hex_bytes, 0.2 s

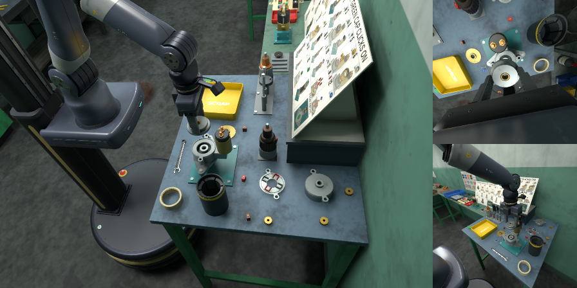R -137 591 584, 0 100 -1, -16 -1 -99, 56. Base. Camera 793, -11 76 64, 99 14 0

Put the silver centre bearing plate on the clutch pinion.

7E78149CB8008008008C7800800800
